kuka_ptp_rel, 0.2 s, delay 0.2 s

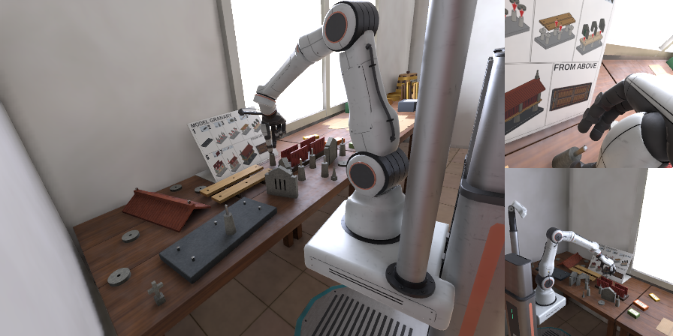R joints 17 8 111 -56 44 63, 599 -246 897, 3 -3 -100, 50 -87 4, 42, tips 21 35 177, 34 98 178, 9 98 178, -14 57 93, -30 55 84. Torso joints 387. Base. Camera -101 631 1255, 64 -67 -38, -75 -65 -13

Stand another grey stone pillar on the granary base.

PTP_REL {A1 -0.08, A2 1.53, A3 1.07, A4 -2.34, A5 -1.92, A6 4.07}
GRIP(28.6)
SET_thumb({thumb_x 0.1, thumb_y 2.2, thumb_z 0.0})
SET_index({index_x 0.0, index_y -2.9, index_z 0.0})
SET_middle({middle_x 0.0, middle_y -2.5, middle_z 0.0})
